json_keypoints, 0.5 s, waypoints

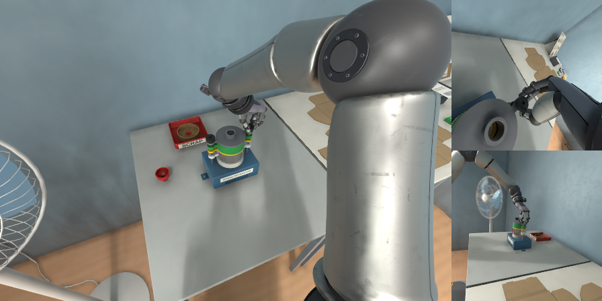R 530 -273 170, 1 -1 -100, 26 -97 1, 14, tips 1 26 102, 20 52 105, 4 54 104, -8 37 46. Base. Head -22 48. Camera 127 -33 580, 62 -25 -74, -38 -92 0
{"arm": {"points": [529.2, -272.1, 290.3, 525.7, -256.3, 170.2, 534.5, -289.2, 170.4], "thumb": [1.2, 26.4, 101.8], "index": [20.4, 52.3, 105.2], "middle": [4.3, 53.8, 104.3], "ring": [-8.2, 36.5, 46.4]}, "base": [0.0, 0.0, 0.000], "head": [-0.390, 0.832]}

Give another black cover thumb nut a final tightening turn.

{"arm": {"points": [526.9, -271.4, 292.3, 520.3, -245.3, 172.2, 533.6, -297.8, 172.3], "thumb": [5.8, 14.5, 103.4], "index": [20.3, 64.1, 105.3], "middle": [4.9, 65.5, 104.9], "ring": [-8.2, 35.5, 49.4]}, "head": [-0.388, 0.832]}
